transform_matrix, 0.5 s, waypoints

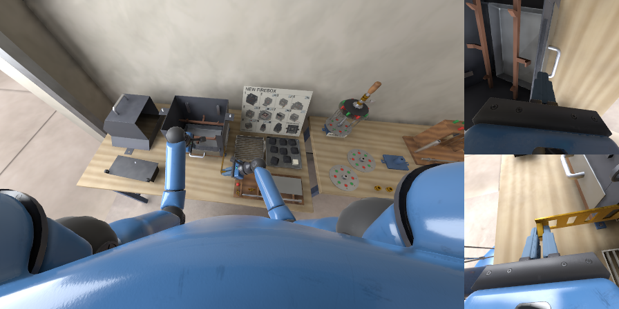R 430 17 74, 14 75 -65, 98 -18 1, 12. L 553 186 180, 35 -6 -94, -92 17 -35, 0. Base. Camera 96 -4 905, 48 -3 -88, -6 -100 0
right matrix: 0.113 0.984 0.140 0.430 0.642 -0.179 0.745 0.017 0.758 0.006 -0.652 0.074; gripper: 0.012
left matrix: -0.177 -0.920 0.349 0.553 -0.984 0.166 -0.062 0.186 0.000 -0.354 -0.935 0.180; gripper: 0.000
base: 0.000 0.000 0.000

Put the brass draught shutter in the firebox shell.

right matrix: 0.109 0.984 0.143 0.540 0.641 -0.180 0.746 -0.004 0.760 0.010 -0.650 0.076; gripper: 0.000
left matrix: -0.177 -0.920 0.349 0.552 -0.984 0.166 -0.062 0.185 -0.001 -0.355 -0.935 0.180
